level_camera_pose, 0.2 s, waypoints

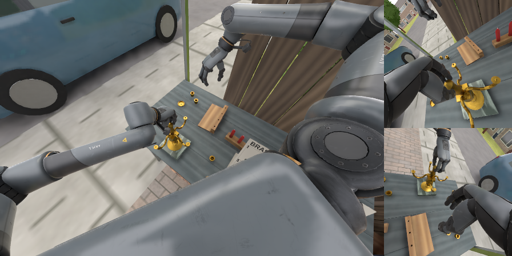R 98 404 504, 15 99 -2, -96 14 -23, 46, tips 17 15 124, 26 78 125, 6 78 125, -13 40 67. L -103 507 318, -1 100 -1, -41 -1 -91, 23, tips 17 -28 123, 25 -68 125, 6 -67 125, -13 -40 60. Base. Head -23 59. Camera 750, 0 86 51, 100 0 0
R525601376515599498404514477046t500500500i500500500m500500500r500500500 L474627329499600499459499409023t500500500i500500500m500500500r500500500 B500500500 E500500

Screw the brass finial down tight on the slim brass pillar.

R525601376514599499404514477047i500499500r500500499 L474627329500600500424500435009t500491498i500505499m500505498r500500499
